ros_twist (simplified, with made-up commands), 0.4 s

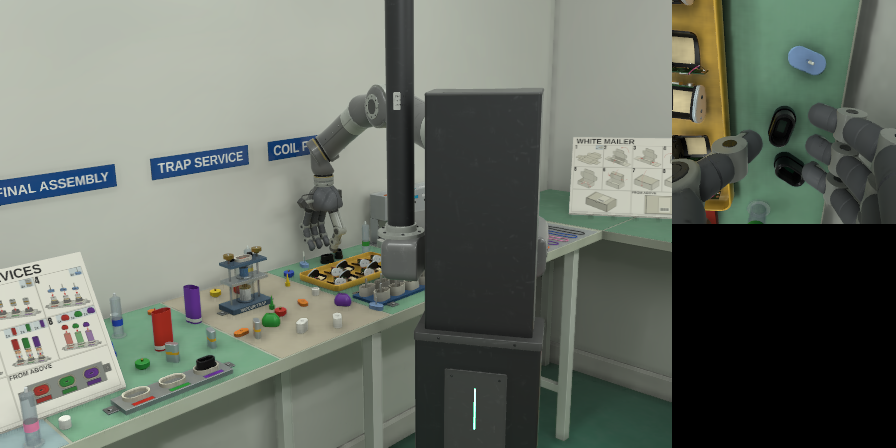R 582 526 861, 0 0 -100, 49 87 0, 39, tips 0 -32 176, 30 30 178, 0 30 179, -30 29 178. Base. Camera -1360 -130 1434, 92 30 -24, 30 -95 -3

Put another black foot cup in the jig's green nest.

twist: {linear: {x: 0.000, y: -0.002, z: -0.049}, angular: {x: 0.00, y: 0.00, z: 0.04}}
gripper: {position: 0.039}
thumb: {thumb_x: 0.000, thumb_y: 0.000, thumb_z: 0.000}
index: {index_x: 0.000, index_y: 0.000, index_z: 0.000}
middle: {middle_x: 0.000, middle_y: 0.000, middle_z: 0.000}
ring: {ring_x: 0.000, ring_y: 0.000, ring_z: 0.000}
cmd_vel: {linear: {x: 0.000, y: 0.000}, angular: {z: 0.000}}
